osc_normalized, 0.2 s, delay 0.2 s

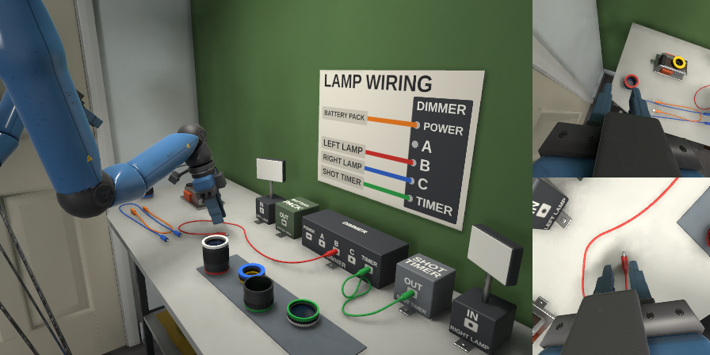R 496 -205 57, 14 -21 -97, -84 -54 0, 27. L 483 317 276, 70 -14 -70, -20 -98 0, 30. Base. Camera -183 -865 448, 77 57 -29, 59 -81 -2

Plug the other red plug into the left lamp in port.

[-0.006, -0.001, -0.095, 0.000, 0.000, 0.000, 0.49, 0.000, 0.000, 0.000, 0.000, 0.000, 0.000, 0.36, 0.000, 0.000, 0.000]
